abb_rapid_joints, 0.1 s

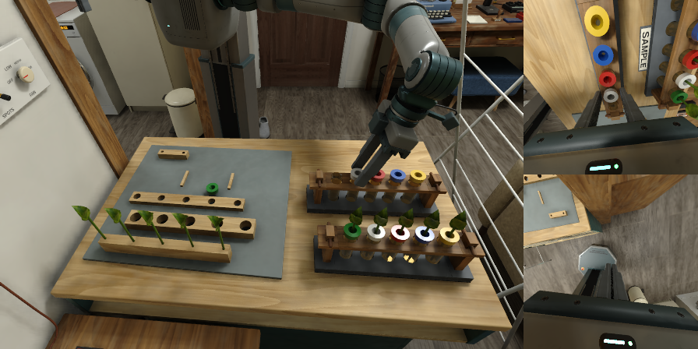R joints 127 38 -86 128 130 -93 92, 373 -141 1259, 0 0 -100, 0 -100 0, 2. L joints 71 87 -74 69 108 -86 -88, 468 724 987, 10 -29 -95, 94 34 0, 44. Torso joints 748. Base. Camera 998 744 1485, -62 -33 -71, -43 90 -5
T_ROB_R: MoveAbsJ [127.1,38.2,-85.8,127.5,129.7,-93.1,91.6], vmax, fine, tool0;
T_ROB_R: g_MoveTo 2.0;
T_ROB_L: MoveAbsJ [71.1,86.6,-73.9,69.5,107.7,-86.3,-88.3], vmax, fine, tool0;
T_ROB_L: g_MoveTo 44.1;
Set_torso [748.2];
Set_base [0.0,0.0,0.0];

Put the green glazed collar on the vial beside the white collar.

T_ROB_R: g_MoveTo 6.0;
T_ROB_L: MoveAbsJ [74.3,86.9,-71.0,69.5,105.5,-91.6,-85.1], vmax, fine, tool0;
Set_base [0.0,-0.1,0.0];
